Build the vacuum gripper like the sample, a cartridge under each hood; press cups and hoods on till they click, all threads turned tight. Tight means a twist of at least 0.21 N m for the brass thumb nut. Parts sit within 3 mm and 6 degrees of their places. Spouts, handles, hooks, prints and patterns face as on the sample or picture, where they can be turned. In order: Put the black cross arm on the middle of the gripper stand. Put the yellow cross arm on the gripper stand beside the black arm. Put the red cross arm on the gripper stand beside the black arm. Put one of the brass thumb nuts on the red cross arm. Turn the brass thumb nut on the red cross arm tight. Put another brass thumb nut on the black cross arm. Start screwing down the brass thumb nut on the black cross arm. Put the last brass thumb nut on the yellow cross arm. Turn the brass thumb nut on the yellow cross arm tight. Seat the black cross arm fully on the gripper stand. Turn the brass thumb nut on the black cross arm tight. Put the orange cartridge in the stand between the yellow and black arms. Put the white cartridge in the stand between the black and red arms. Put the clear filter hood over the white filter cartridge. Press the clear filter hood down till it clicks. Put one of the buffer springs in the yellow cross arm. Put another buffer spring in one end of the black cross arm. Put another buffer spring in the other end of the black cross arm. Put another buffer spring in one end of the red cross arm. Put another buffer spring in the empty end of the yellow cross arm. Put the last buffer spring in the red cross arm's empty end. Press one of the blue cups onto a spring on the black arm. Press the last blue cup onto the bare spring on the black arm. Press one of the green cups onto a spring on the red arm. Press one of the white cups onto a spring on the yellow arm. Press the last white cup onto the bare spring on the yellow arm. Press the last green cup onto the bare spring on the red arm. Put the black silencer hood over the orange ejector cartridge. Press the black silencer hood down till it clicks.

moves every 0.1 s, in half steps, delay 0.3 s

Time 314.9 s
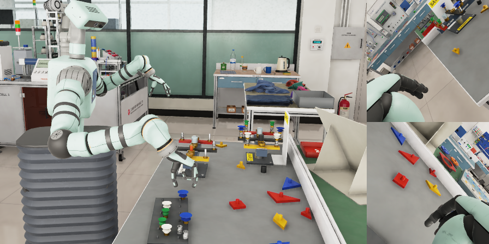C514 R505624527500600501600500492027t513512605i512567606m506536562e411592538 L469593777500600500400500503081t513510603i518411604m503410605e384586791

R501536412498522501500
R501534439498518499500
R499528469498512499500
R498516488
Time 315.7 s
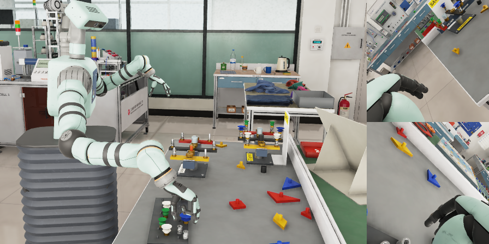C514 R506635501500600500595500470027t513512605i512567606m506536562e419593540 L469593777500600500400500503081t513510603i518411604m503410605e384586791

hold
R501510502t499505500i500494500
R501524502
R501530502t500505500i500494500
R499530502t500505500i500493500
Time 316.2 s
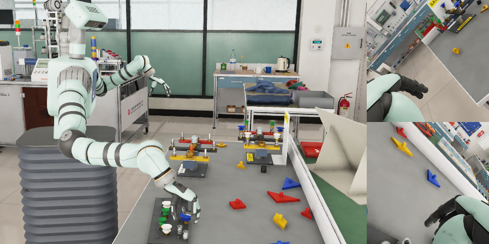C514 R506635501500600500595500470027t513512605i512567606m506536562e419593540 L469593777500600500400500503081t513510603i518411604m503410605e384586791

R498528501t500505500i500493500
R498522501t500505500i500493500
R498510501t500505500i501492500
Rt500505500i501493500
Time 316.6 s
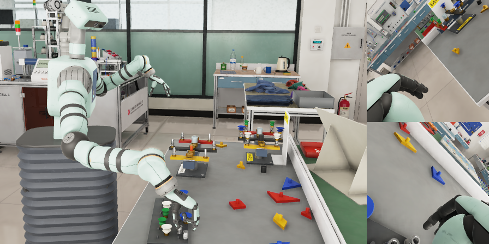C514 R507643501500600500595500470018t513517605i512559606m506536562e420596542 L469593777500600500400500503081t513510603i518411604m503410605e384586791

Rt500505500i501492500
Rt500505500i501493500
Rt500506500i501492499
Rt501505499i501494498
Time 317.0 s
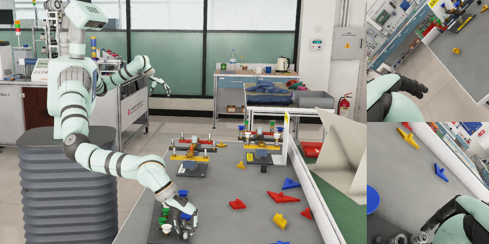C514 R506645501500600500595500470009t513522605i513551606m506536562e421596543 L469593777500600500400500503081t513510603i518411604m503410605e384586791

R498496501t501509497i501491496m500500499
Rt501513495i502488495m500500497
Ri502490495
R498494501i501492496m500500497
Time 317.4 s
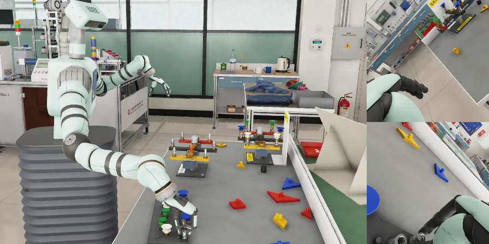C514 R506645501500600500595500470005t513524606i514546606m506536562e421596543 L469593777500600500400500503081t513510603i518411604m503410605e384586791

R498478501t502514496m500500497
R499458504
R503440530i502489496m500500497e485494492
R507432558
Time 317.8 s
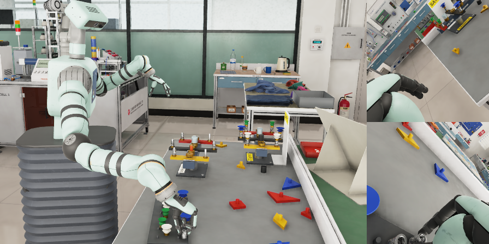C514 R506645501500600500595500470004t512525604i513546606m506536559e420596542 L469593777500600500400500503081t513510603i518411604m503410605e384586791

R511438578
R513450592m500500498
R515456598
R515462600
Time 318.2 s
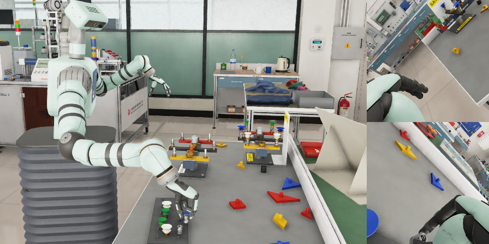C514 R508632510500600500595499470004t513525604i513547606m506536556e416594541 L469593777500600500400500503081t513510603i518411604m503410605e384586791

R515466600499500498500m500501499
R516468602e522512512
R516470602502500499500
R516472602
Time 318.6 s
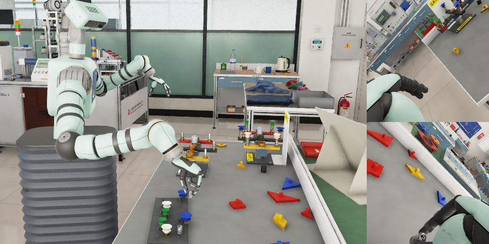C514 R512624531501600499595499470004t513525604i514547606m506536554e417595541 L469593777500600500400500503081t513510603i518411604m503410605e384586791

R516472602502500499500
R514474602
R514476602
R516476602501500498500e555512538
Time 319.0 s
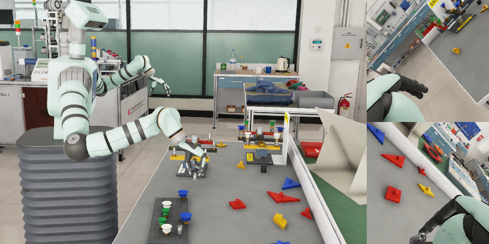C514 R515618554501600499595498470004t513525604i514547606m506537553e425596544 L469593777500600500400500503081t513510603i518411604m503410605e384586791

R516478602e559514545
R516478602e561512551
R514482602
R514482602
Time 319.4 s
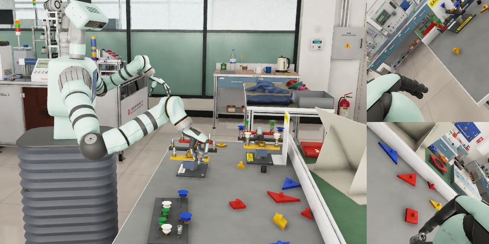C514 R519613577502600499595497469004t513525604i514547606m506537553e437598552 L469593777500600500400500503081t513510603i518411604m503410605e384586791

R515486598499500498500
R515490592
R508500567
R504504541
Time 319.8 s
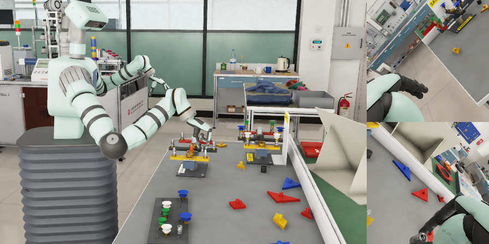C514 R523610599503600499595497469004t513525604i514547606m506537553e451600565 L469593777500600500400500503081t513510603i518411604m503410605e384586791

R501502516
hold
hold
hold
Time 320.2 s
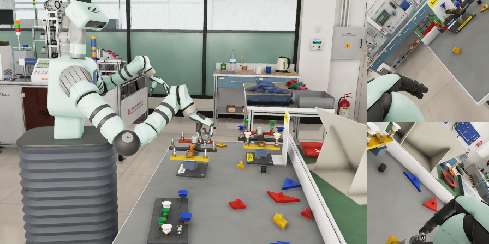C514 R525610612503600498595496469004t513525604i514547606m506537553e455601573 L469593778500600500400500503081t513510603i518411604m503410605e384586791

hold
hold
hold
R499498496
